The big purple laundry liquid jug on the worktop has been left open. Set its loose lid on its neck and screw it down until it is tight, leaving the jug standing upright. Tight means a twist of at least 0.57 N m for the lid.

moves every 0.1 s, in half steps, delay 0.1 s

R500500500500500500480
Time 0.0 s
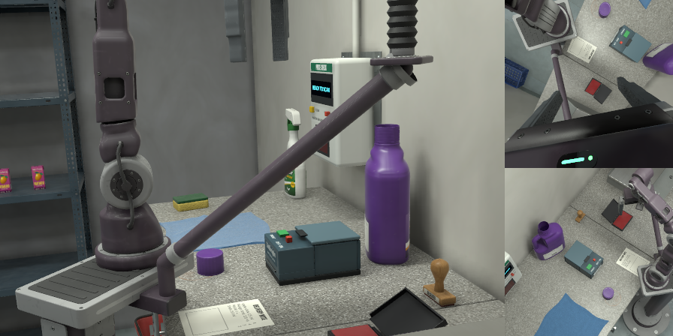C512 R503504469501600497556502583110e447466476

R496512507502500501500
R491530518505502503500
R485552533509504506500
R482574545510506509500
R478586552514508510500
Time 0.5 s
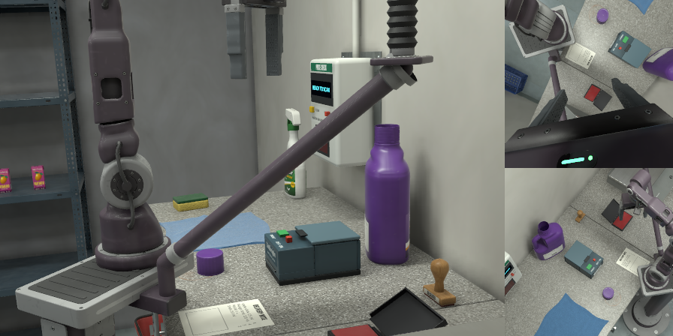C512 R501512474497600501557501582090e444466476

R475588556514508510500
R475588556516508510500
R476588554515508512500
R476586552515508512500
R476586554515508512500
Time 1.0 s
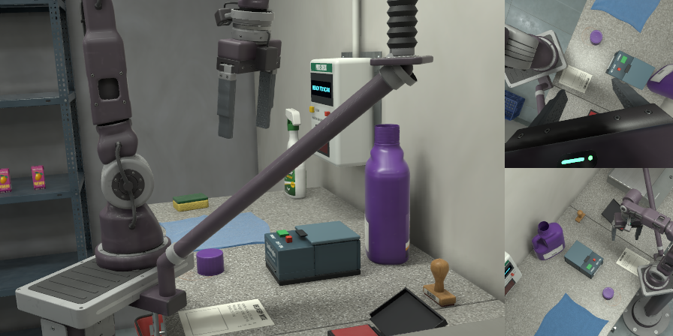C512 R495536488487598514563497578090e441466475

R476588552517510513500
R476590552517510515500
R477588550517510515500
R477586550516510517500
R477588550518510517500
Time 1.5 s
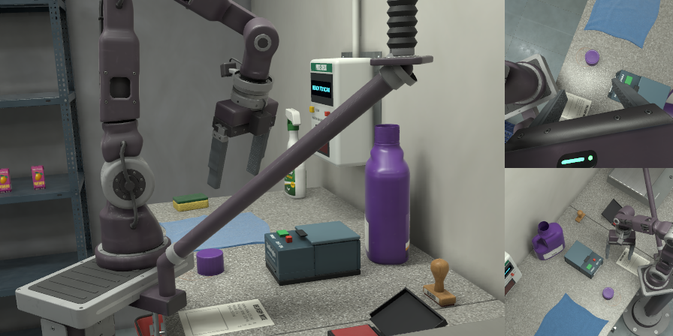C512 R488560502476592530570495571090e450466477

R477590548520510520500
R478590546521512522500
R478590544521512522500e637548513
R480578536519510522500
R484562529518508519500
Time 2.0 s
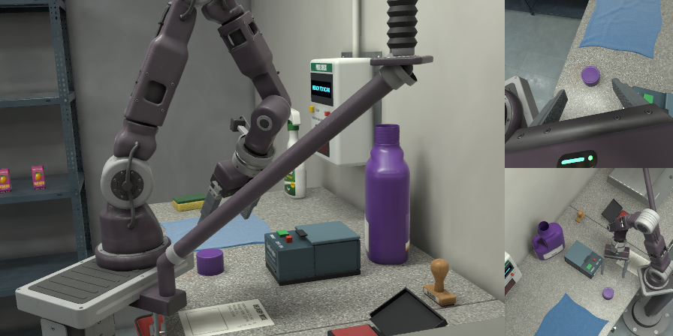C512 R482584514463579548578498563090e478472483

R491546520513506514500
R495536513507504506500
R496522507501502502500
hold
R500502500
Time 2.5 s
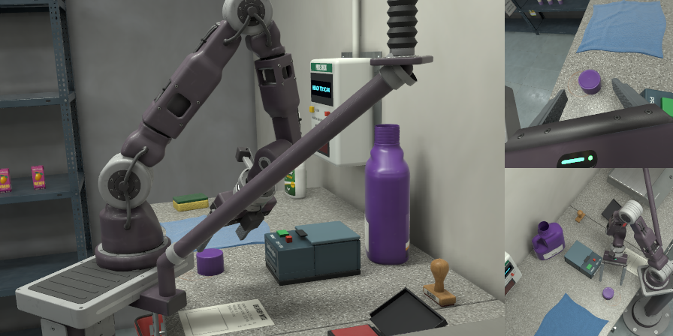C512 R479593518458572555580500560090e499485482

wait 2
R496510507
R489528518
R481544526
R477556531e562560477
R477552531e564566453
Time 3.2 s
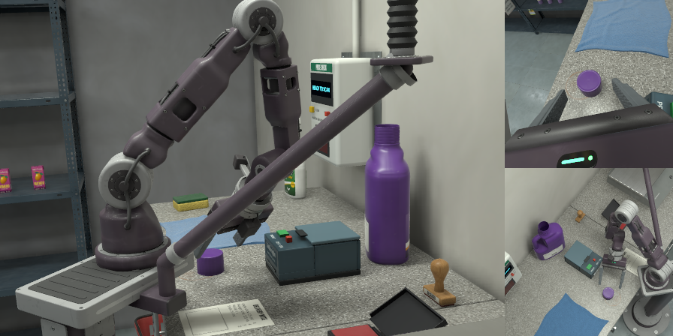C512 R477599521458572555580500560090e504489484

R483538526e551560449
R487524519e534544464
R493516513
R496508507
hold
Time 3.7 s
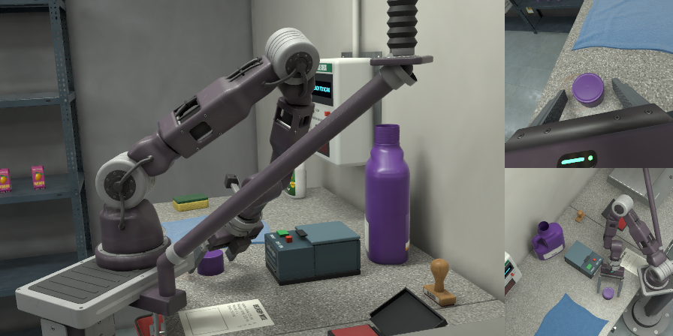C512 R473608527458572555580501560090e516503474

hold
R501500498502500501460
R501500498502500501460
R500500500500500500460
hold
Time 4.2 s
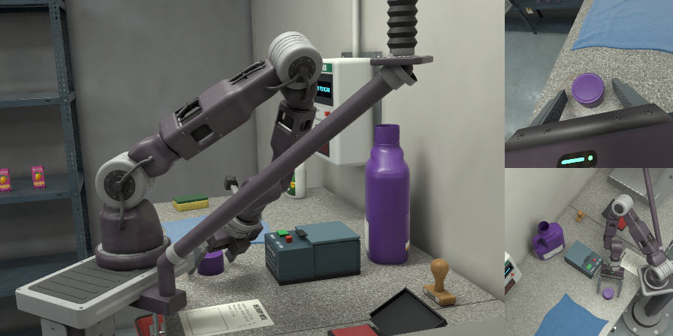C512 R473609528458572556580500560090e517504474

R500500500500500500460
R500500500500500500460
R500500500500500500490
R500500500500500500490
R500500500500500500490
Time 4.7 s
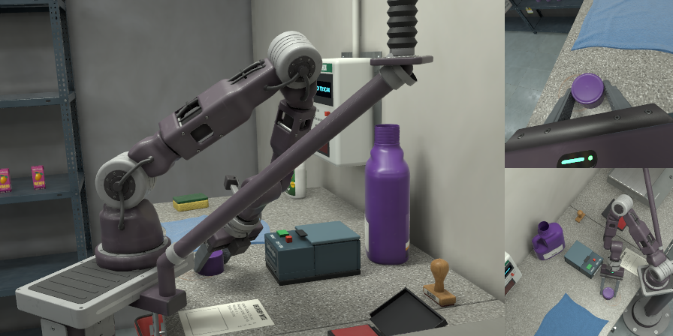C512 R473609528458572556580500560057e517504474

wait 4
R502478501
R504454499e453434523
R508426500498506499500e415400542
R516408502498512499500e387388538
R525398507499524498500e366392521
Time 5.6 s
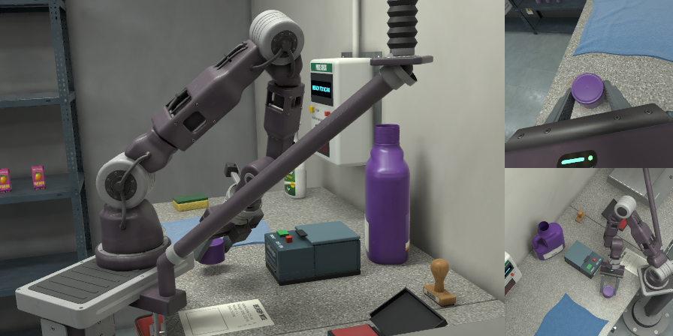C512 R474600527459573555581500559057e507492479

R533400509497532497500e359410509
R541404509499536498500e364430499
R547406508499538498500
R553406510501538498500
R560408509501538498500
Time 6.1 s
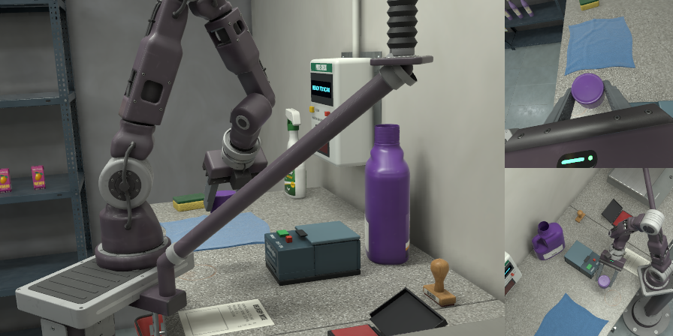C512 R483575529478576561594499535057e471470481

R568410510502540499500
R572414511504540499500
R576418510504538499500
R580422511507538498500
R586428510507540498500
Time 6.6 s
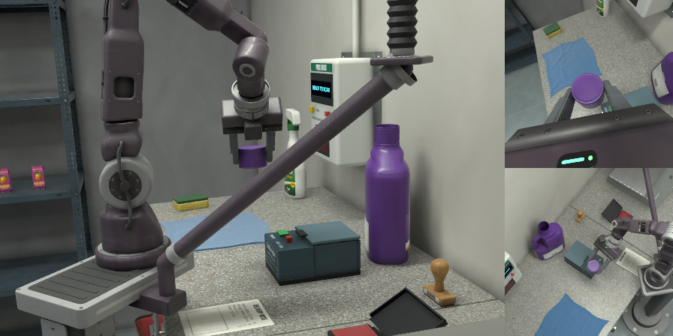C512 R500552531500575566600498501057e451466478

R590432511509540498500
R593436510509538496500
R594444510511538497500
R599452509513538497500
R603458510513538497500
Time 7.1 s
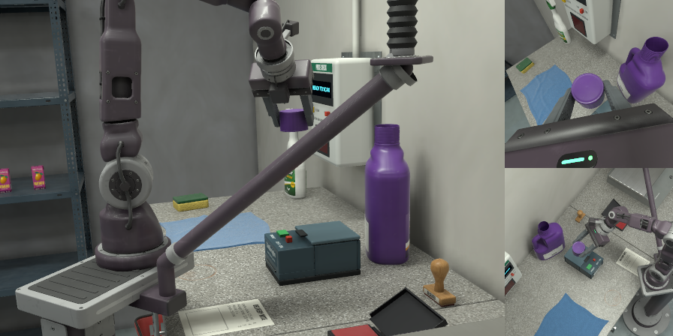C512 R523535534524571567595498468057e451466478

R603466510516538496500
R605474511516538496500
R605484511518536496500
R605492509518534496500
R593500508513528497500
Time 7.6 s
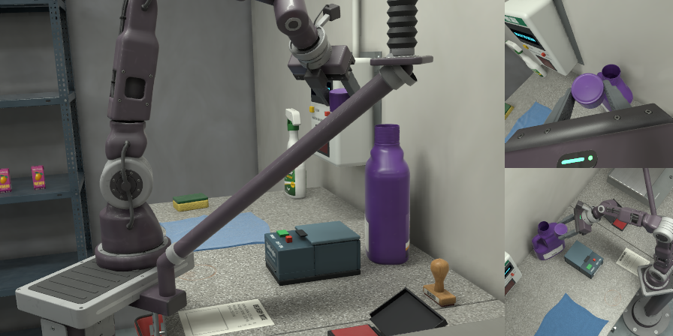C512 R549528536546562564580503440057e462467481

R577506508509518498500
R557510505505510497500
R538508504
R520506501
R508502500
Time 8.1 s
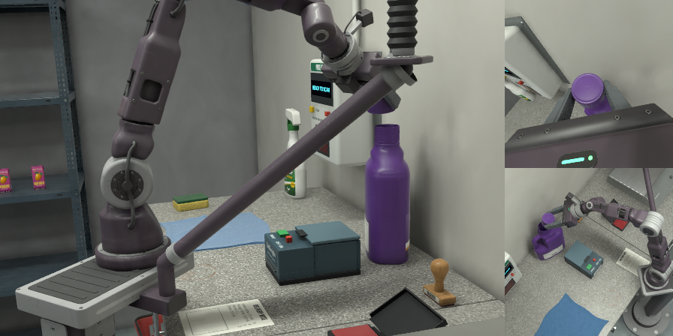C512 R567529538556557561570506429057e474471483

hold
hold
R503518505
R508534510
R508538510
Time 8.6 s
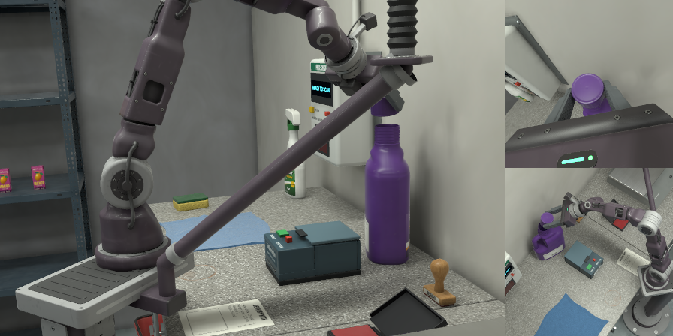C512 R568531539556557561570506429057e475471484

R506532508
R504520509500496500500
R505512512498492499500
R505504512497484497500
R505504512495478497500
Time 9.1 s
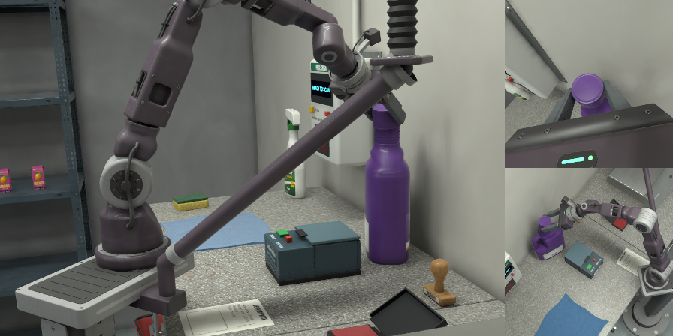C512 R570537542554557562573505432057e480473484

R504504509494476498500
R502506509492474500500
R502506507489472501500
R500504506487470503500
R501504504486472505500
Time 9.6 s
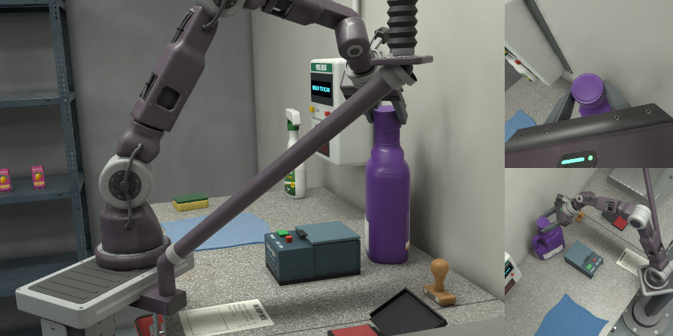C512 R571539543538563568587501451057e488477483

R501506504486476505500
R499510502486480505500
R500516500489484503500
R500522500495490503500
R500526500498494501500
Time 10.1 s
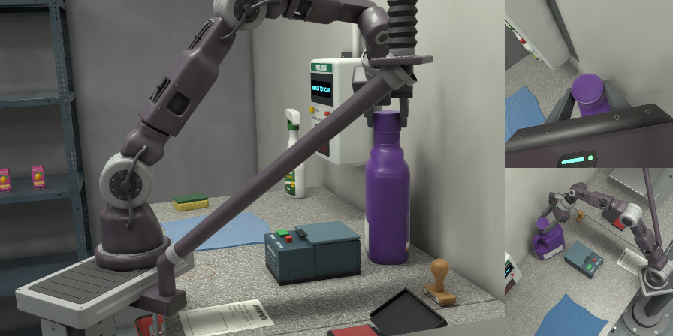C512 R570541543522572566595500468057e496483486

R500526500
R500522500
R500514500
R500508500
hold
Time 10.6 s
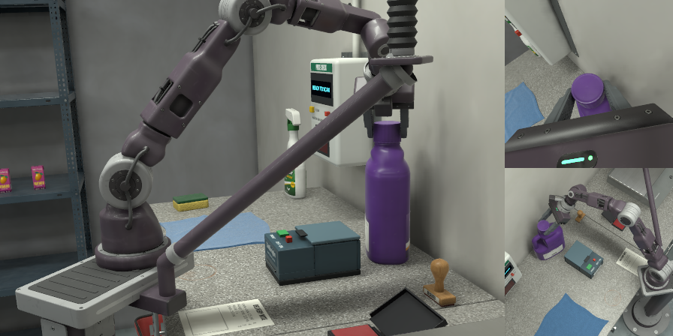C512 R570546543521572566595500470057e498484486

hold
R502504501500510500500
R502506501500520500500
R502506501500530500500
R502506501500536500500
R502506501500540500500
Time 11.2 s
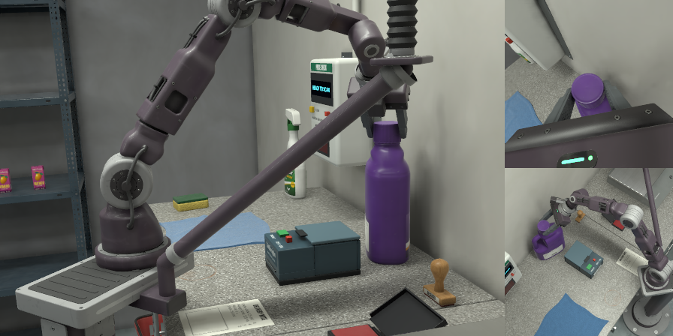C512 R570546543531572562589500455057e493481487

R502506499500540500500
R502506499500538500500
R502506499499540502500
R502506499499540502500
R502506499500540500500
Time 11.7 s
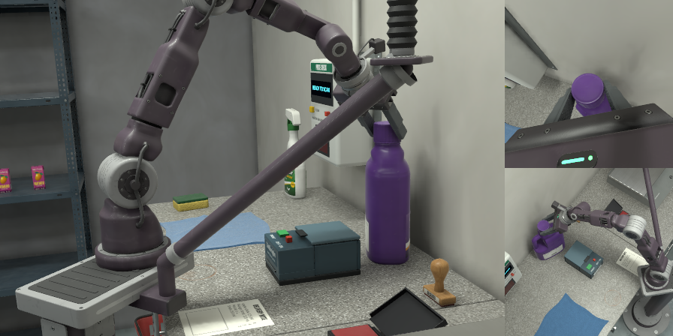C512 R571546543551572547568500426057e482476495

R502506499500540500500
R502506499499540502500
R501506498499540502500
R501506498500540500500
R501506498499540502500
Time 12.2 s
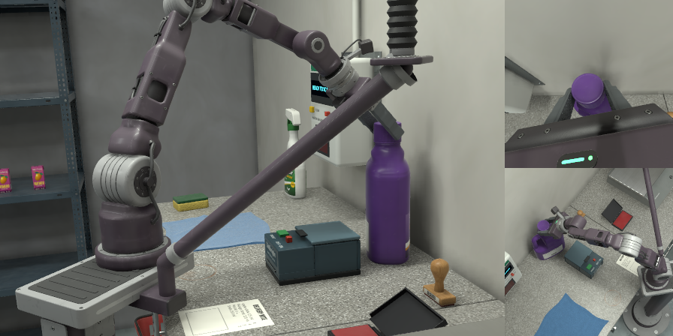C512 R571546542564572527538500407057e472477510

R501506498499540502500
R501506498500540500500
R501506498499540502500
R500506500500540500500
R500506500500540500500
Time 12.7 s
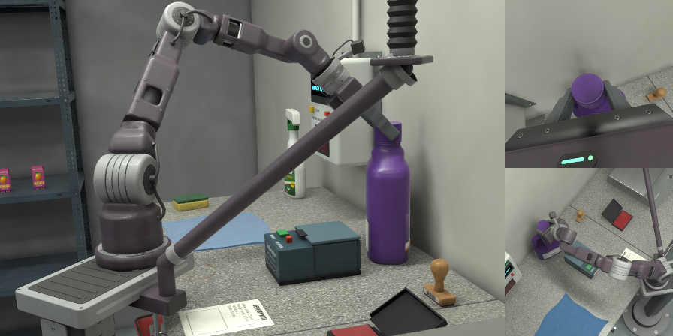C512 R571547542570572502503500400057e465487529

R500506500500540500500
R498506499500538500500
R500506500500534500500
R500506500500526500516
R500506500500516500500
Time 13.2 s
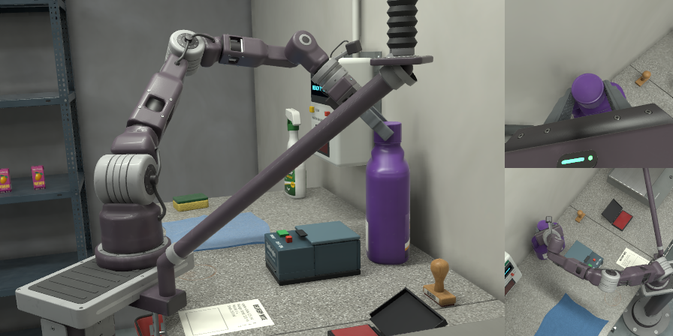C512 R571547541567572479470500405057e466500541

hold
hold
hold
hold
R500498500500496500500
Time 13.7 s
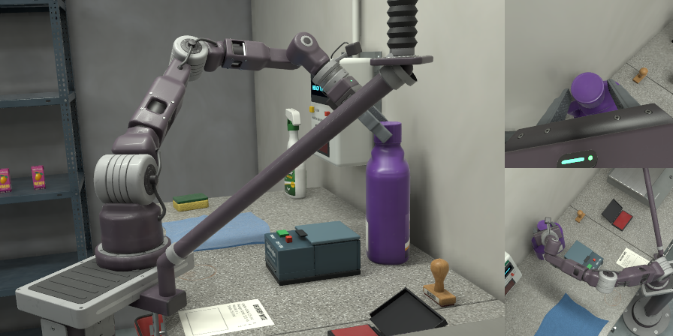C512 R571547541566572476466500406073e467502543

R499498502500480500500
R499498502501460498500
R501498502501438496500
R501500502499424496500
R499502502501420496500
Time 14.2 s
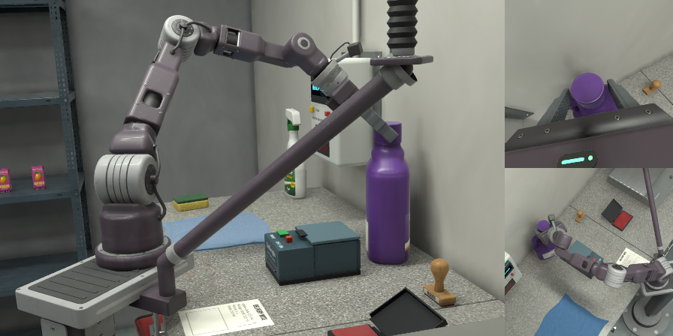C512 R572547542571571500500500400073e464493536

R499500504501424496500
R499494504503428495500e565446354
R497494503503432497500e566474373
R497494505503432497500e570494392
R498496506505424497500e579514403
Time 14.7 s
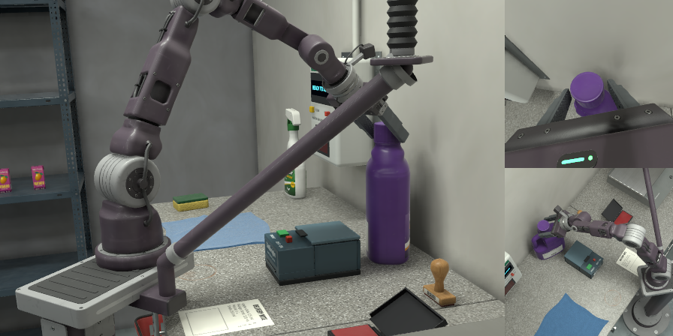C512 R571548543559568544560499420073e477476501

R498494506507420498500e588530418
R499494504506430500500e581540445
R498498501506444500500e569542466
R498500499504462501500
R501500498502478501460
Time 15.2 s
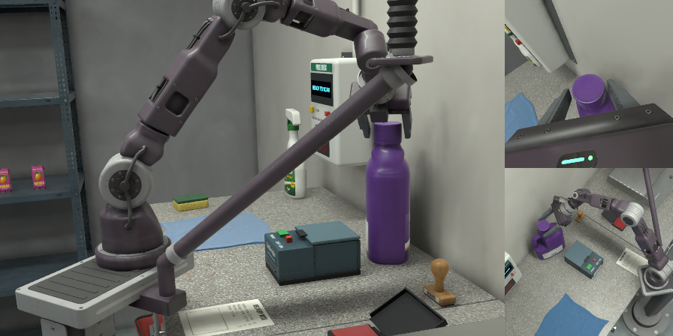C512 R571547544526565572594500467073e495482484

R500502500502490501460
R500502500502496501460
hold
hold
R500500500500502500460
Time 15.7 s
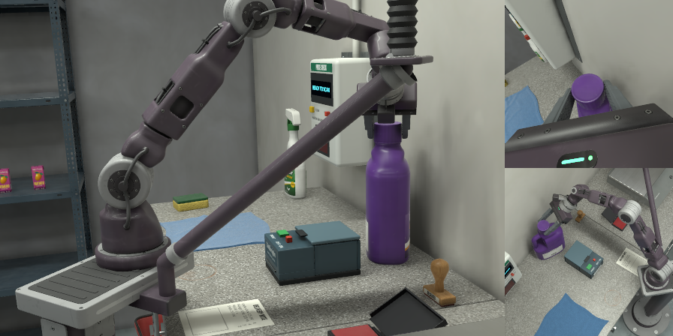C512 R571547544520564574596500474056e500485483

R500500500500502500490
R500500500500500500490
R500500500500500500490
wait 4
R500502500500510500500
R502504501500520500500
R502504499498530499500
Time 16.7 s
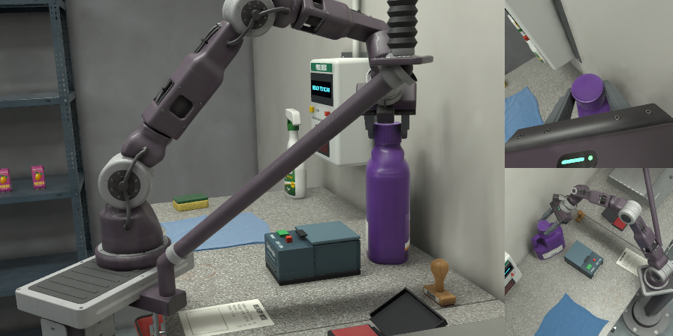C512 R571547544522564574596500471056e498484483

R502504499498536499500
R502504499500540500500
R502504499500540500500
R502504499498540499500
R502506499498540501500
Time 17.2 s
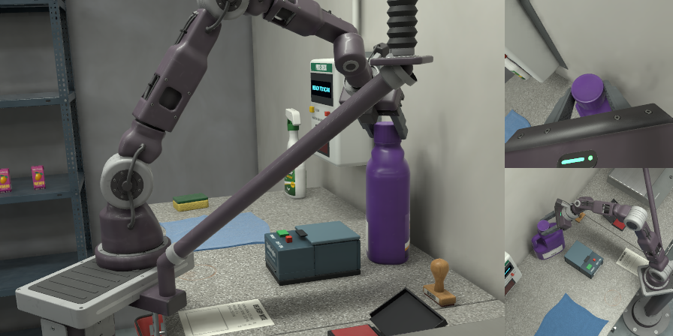C512 R571547543545564563581500442056e488478487

R502506499498540501500
R502506499498538501500
R502506499498538501500
R503508497499540502500
R503508497499542502500
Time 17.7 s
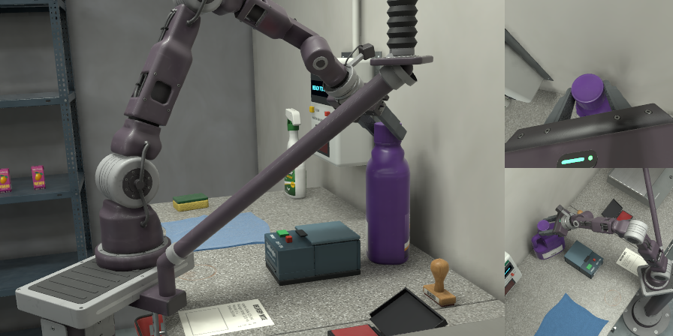C512 R572547543563564543556500417056e477475499

R501508496498542501500
R501508496498540501500
R501506496499540502500
R501506496499542502500
R501506496498542501500
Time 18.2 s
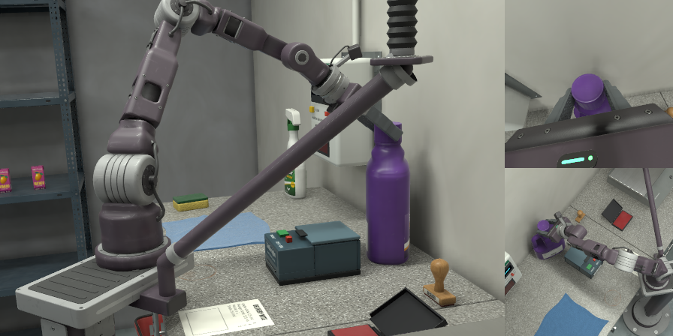C512 R572547542574564519524501403056e464483524

R501506496500542500500
R501506496500542500500
R501506496500542500500
R499506496500540500500
R499506496500534500500
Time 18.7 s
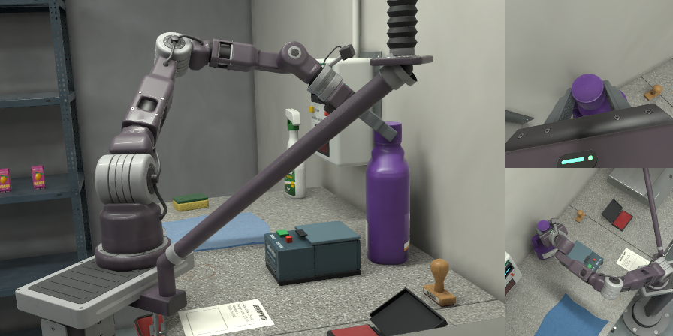C512 R572547542576564490487500401056e459502545

R499506498500526500517
R501506498499516502500
hold
R501504498500502500500
hold
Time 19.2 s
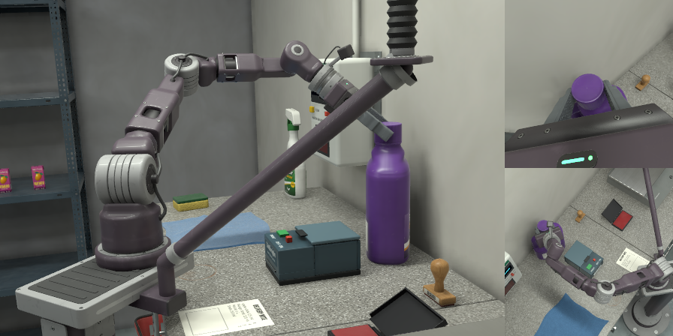C512 R572547541573564476468500405056e462511549

R500500500
R499500502500496500500
R499500502500480500500
R501500502500460500500
R501500502499440502500
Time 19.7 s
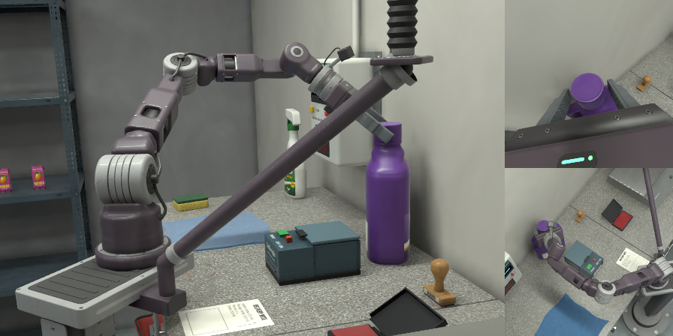C512 R572547541574564480473500404073e461509548

R499502504499426502500
R497502503500422500500
R497500505500424500500e569394332
R497494505500428500500e577434342
R497492505502430501500e576466367
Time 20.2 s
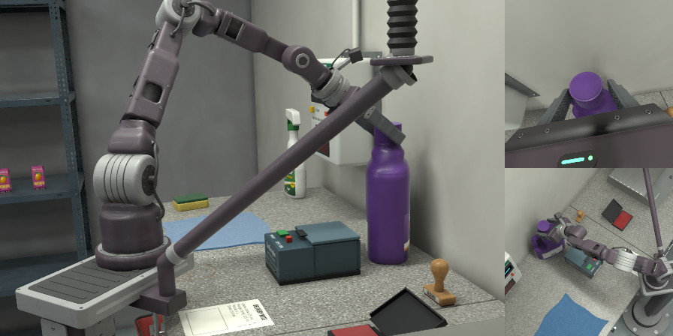C512 R572549542572565525534500406073e468480518

R497492505502426501500e576492390
R496494507502422501500e582514416
R497496503502422501500
R498496501501432502500
R498500499501446502500
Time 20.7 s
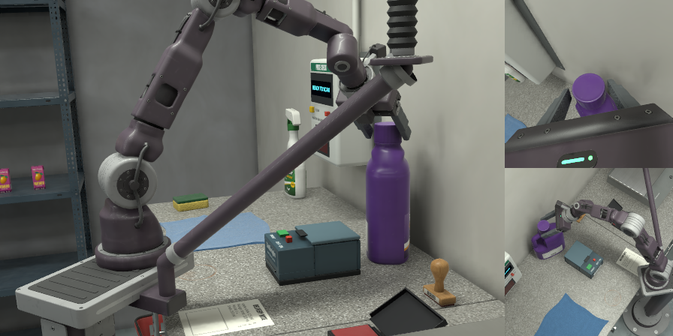C512 R571547544542564564584499446073e488479492

R499502498501464502500
R499502498502480501460
R499502498502492501460
R500502500500498500460
R500502500500500500460
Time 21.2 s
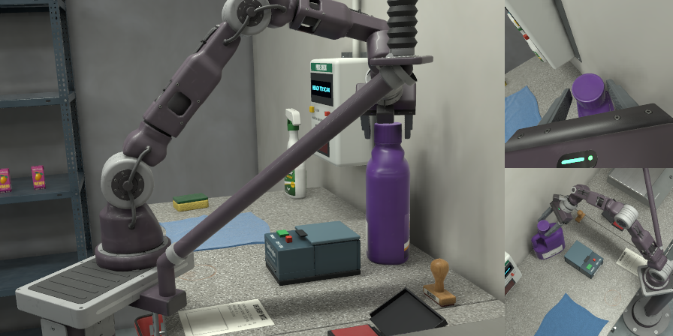C512 R570547543521564574596500473059e498485489

R499502502500500500490
R499502502500500500490
R499502502500500500490
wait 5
R499504502500504500500
R499508502500516500500
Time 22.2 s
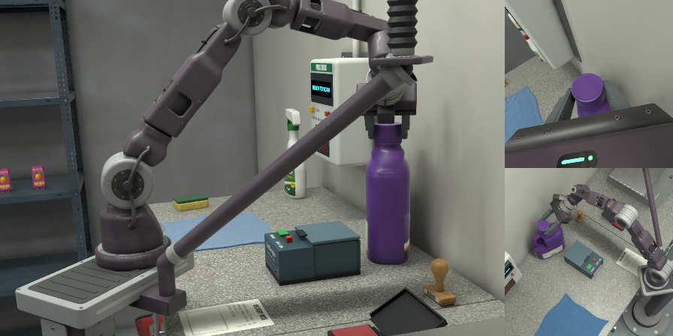C512 R570547543521564574596500473057e499485489

R500514500500528500500
R502520501500534500500
R502522501499536502500
R502524501498538501500
R500524500497538503500
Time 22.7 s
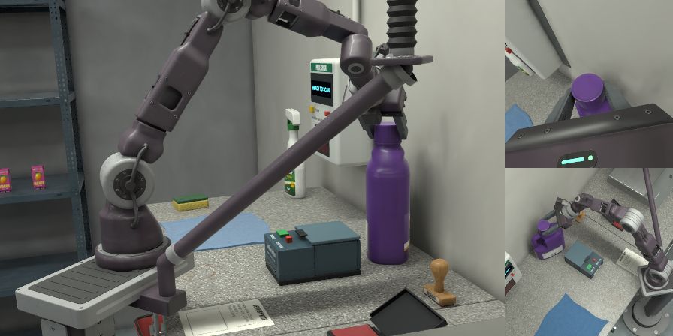C512 R571547543540563566586500448057e490480490

R500524500497538503500
R500526500497538503500
R501526498497538505500
R501528498497538505500
R501528498498538506500
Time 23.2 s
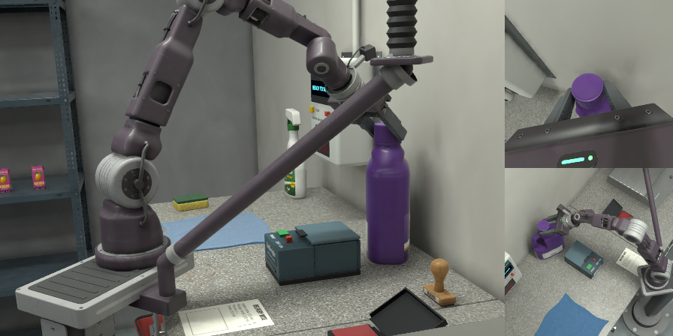C512 R571547543561563549563499422057e479476497

R501528498498538506500
R501526498498538506500
R501526498498540506500
R501526498498540506500
R501526498498540506500
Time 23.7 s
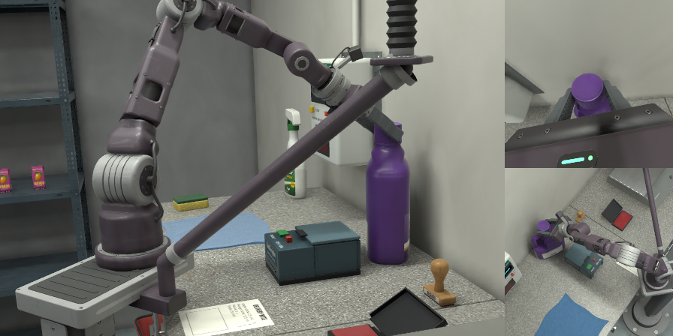C512 R572547542574563525532500405057e468479517

R501524498498538506500
R499524498498538506500
R499524498501540504500
R499524498501536504500
hold
